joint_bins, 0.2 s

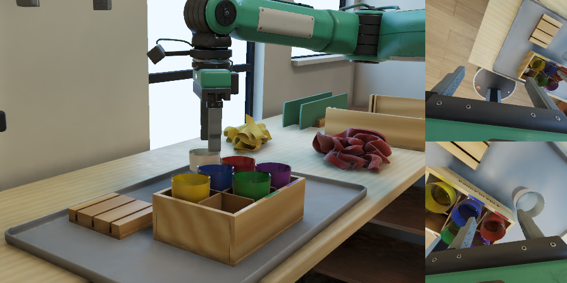R joints 85 47 -81 105 88 -96 25, 575 -232 136, 0 0 -100, 53 -85 -1, 74. L joints 119 25 -98 84 116 -97 59, 602 92 355, 0 0 -100, 0 -100 0, 110. Torso joints 549. Base. Camera 255 534 331, 37 -90 -23, -92 -38 1

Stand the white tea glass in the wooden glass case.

126 134 129 114 126 129 108 171 128 128 128 128 128 128 128 255 128 128 128 128
